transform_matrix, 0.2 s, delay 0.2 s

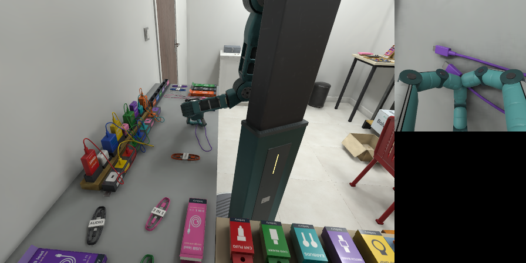R 297 135 5, 38 -31 -87, -68 55 -49, 1, tips 0 -6 134, 9 5 136, -8 5 137. Base. Camera -633 549 580, 78 -34 -53, -39 -92 1
matrix: -0.627 -0.681 0.379 0.297 -0.779 0.545 -0.309 0.135 0.004 -0.489 -0.872 0.005; gripper: 0.001; thumb: 0.000 -0.006 0.134; index: 0.009 0.005 0.136; middle: -0.008 0.005 0.137
base: 0.000 0.000 0.000

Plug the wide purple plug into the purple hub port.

matrix: -0.627 -0.678 0.383 0.297 -0.779 0.545 -0.309 0.135 0.001 -0.493 -0.870 0.028; gripper: 0.000; thumb: 0.000 -0.002 0.132; index: 0.001 0.000 0.130; middle: 0.000 0.000 0.130
